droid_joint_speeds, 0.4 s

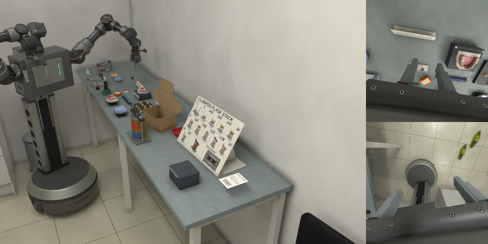R joints 142 31 -89 126 -84 53 -171, 342 -181 351, 0 0 -100, 0 -100 0, 110. L joints 11 123 -26 106 -67 28 -15, 294 646 180, 1 0 -100, 90 -43 1, 40. Torso joints 699. Base. Camera 2263 -1037 1039, -59 66 -46, 75 66 -1

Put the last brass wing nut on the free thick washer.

[0.01, -0.01, 0.00, -0.01, -0.01, 0.01, -0.01, 0.00, 0.62, 0.08, -0.90, -0.13, 0.09, -0.04, 0.13, 0.64, -0.004, 0.000, 0.000, 0.000]
